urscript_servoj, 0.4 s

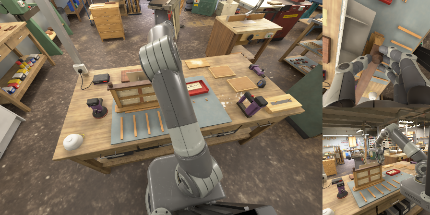R joints -24 39 -40 77 0 87 118, 690 -7 299, 0 1 -100, -94 -34 0, 27, tips 0 -23 175, 30 15 177, 0 27 179, -30 18 177. Torso joints 867. Base. Head -11 53. Camera 13 143 847, 59 -11 -80, -19 -98 0
servoj([-0.4187, 0.6773, -0.6947, 1.3376, -0.0041, 1.5178, 2.0556])
rq_move(210)
set_thumb([0.000, -0.023, 0.175])
set_index([0.030, 0.015, 0.177])
set_middle([0.000, 0.027, 0.179])
set_ring([-0.030, 0.018, 0.177])
set_torso([0.867])
set_base([0.000, 0.000, 0.0000])
set_head([-0.1899, 0.9297])

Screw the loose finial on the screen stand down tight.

servoj([-0.5294, 0.7612, -0.9205, 1.3332, 0.1311, 1.5958, 2.7980])
rq_move(235)
set_thumb([0.000, -0.015, 0.173])
set_middle([0.000, 0.017, 0.176])
set_base([0.000, 0.000, -0.0004])
